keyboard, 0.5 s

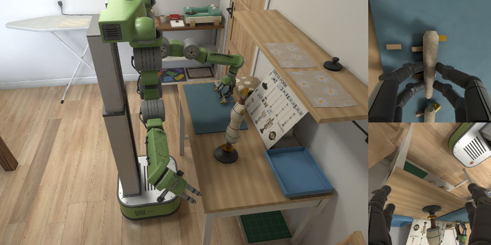R 1 928 628, 30 86 42, -75 -6 66, 126, tips 18 -74 147, 18 74 147, -18 74 147, -18 -74 147. L 266 1012 1409, -26 96 -8, -95 -27 -13, 14, tips 18 15 145, 18 -15 145, -18 -14 145, -18 13 146. Base. Camera 1049, 0 67 75, 100 -1 0

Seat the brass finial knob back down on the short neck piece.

L> f2 z6 thumb 0 29 15 index 0 -40 23 middle 0 -39 23 ring 0 39 25
